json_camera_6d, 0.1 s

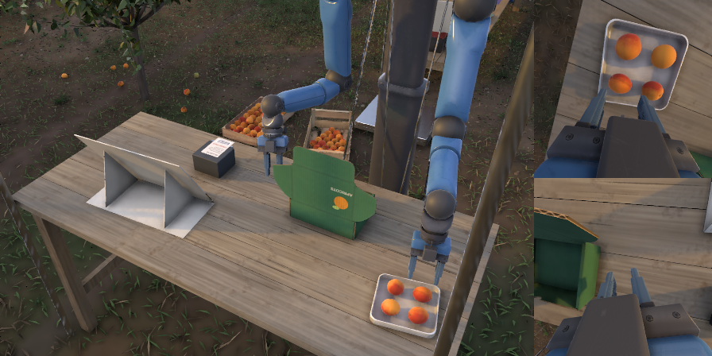R 22 -20 1668, 2 97 25, -97 -4 24, 29. L 425 265 1334, -4 89 45, -94 -19 28, 57. Base. Camera 1120, -3 -79 -61
{"right": {"position": [0.022, -0.020, 1.668], "rotation": [-0.244, 0.246, -0.938, -0.970, -0.039, 0.242], "gripper": 0.029}, "left": {"position": [0.425, 0.265, 1.334], "rotation": [-0.333, 0.409, -0.850, -0.942, -0.187, 0.279], "gripper": 0.057}, "base": [0.000, 0.000, 0.000]}

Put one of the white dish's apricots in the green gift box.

{"right": {"position": [0.022, -0.020, 1.668], "rotation": [-0.244, 0.245, -0.938, -0.970, -0.038, 0.242], "gripper": 0.029}, "left": {"position": [0.426, 0.271, 1.330], "rotation": [-0.323, 0.410, -0.853, -0.946, -0.170, 0.276], "gripper": 0.057}, "base": [0.000, 0.000, 0.000]}
